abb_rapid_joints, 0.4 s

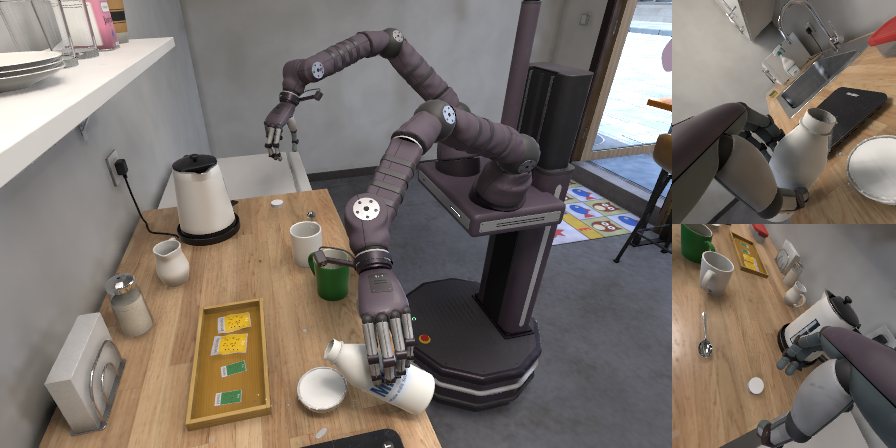R joints 3 35 29 81 -25 42 -17, 700 -74 168, 0 0 -100, 71 71 0, 68, tips 15 0 140, 24 83 141, 7 84 141, -9 32 70, -22 32 63. L joints 0 58 -59 67 -43 30 90, 641 736 91, 0 39 -92, -16 -91 -39, 50, tips 17 -10 140, 20 -76 141, 4 -75 141, -12 -69 136, -28 -69 121. Torso joints 524. Camera 776 1148 611, -16 -85 -51, -98 20 -3
T_ROB_R: MoveAbsJ [3.4,35.0,29.3,81.3,-25.2,42.5,-17.3], vmax, fine, tool0;
T_ROB_R: g_MoveTo 68.1;
T_ROB_R: Set_thumb [15.1,0.4,139.7];
T_ROB_R: Set_index [24.0,83.3,140.7];
T_ROB_R: Set_middle [6.5,83.6,140.8];
T_ROB_R: Set_ring [-8.8,32.3,70.0];
T_ROB_R: Set_little [-22.4,31.8,62.6];
T_ROB_L: MoveAbsJ [0.3,57.8,-58.5,67.4,-42.5,30.3,89.8], vmax, fine, tool0;
T_ROB_L: g_MoveTo 50.2;
T_ROB_L: Set_thumb [17.3,-10.2,139.8];
T_ROB_L: Set_index [20.4,-76.1,141.2];
T_ROB_L: Set_middle [3.6,-74.7,141.1];
T_ROB_L: Set_ring [-12.4,-68.8,135.7];
T_ROB_L: Set_little [-27.6,-68.9,121.1];
Set_torso [524.4];

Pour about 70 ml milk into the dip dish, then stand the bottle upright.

T_ROB_R: MoveAbsJ [3.3,34.9,29.3,81.4,-25.2,42.4,-17.3], vmax, fine, tool0;
T_ROB_R: Set_thumb [15.2,-0.4,139.8];
T_ROB_R: Set_middle [6.1,84.2,140.4];
T_ROB_R: Set_ring [-8.8,32.3,69.8];
T_ROB_R: Set_little [-22.4,31.7,62.1];
T_ROB_L: MoveAbsJ [-7.5,51.2,-63.2,80.4,-39.2,17.2,94.5], vmax, fine, tool0;
T_ROB_L: g_MoveTo 35.7;
T_ROB_L: Set_thumb [17.9,-49.0,129.8];
T_ROB_L: Set_index [20.0,-52.7,135.1];
T_ROB_L: Set_middle [3.8,-62.2,137.9];
T_ROB_L: Set_ring [-11.9,-65.0,134.7];
T_ROB_L: Set_little [-27.6,-69.6,121.0];
